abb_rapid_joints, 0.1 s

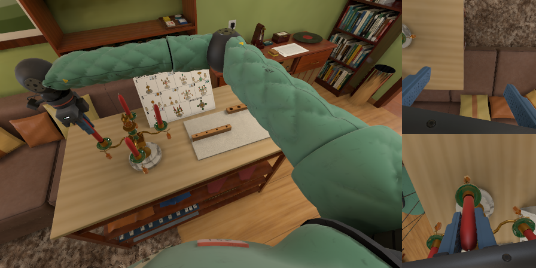R joints 89 -5 -92 94 -91 93 -5, 584 285 282, 1 -5 -100, 97 23 0, 19. L joints 21 110 -8 110 114 -95 16, 538 599 557, 0 0 -100, 0 100 0, 110. Torso joints 751. Base. Head -9 50. Camera 137 -61 710, 63 -8 -78, -16 -99 -3
T_ROB_R: MoveAbsJ [89.2,-4.5,-91.6,93.6,-91.4,93.3,-5.4], vmax, fine, tool0;
T_ROB_R: g_MoveTo 18.8;
T_ROB_L: MoveAbsJ [20.6,110.0,-8.5,110.1,113.8,-94.6,16.4], vmax, fine, tool0;
T_ROB_L: g_MoveTo 110.0;
Set_torso [751.3];
Set_base [0.0,0.0,0.0];
Set_head [-9.3,50.1];

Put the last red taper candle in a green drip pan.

T_ROB_R: MoveAbsJ [88.7,-4.5,-92.1,93.7,-91.9,92.9,-5.3], vmax, fine, tool0;
T_ROB_R: g_MoveTo 0.0;
T_ROB_L: MoveAbsJ [21.2,110.0,-9.1,110.1,113.8,-94.7,16.3], vmax, fine, tool0;
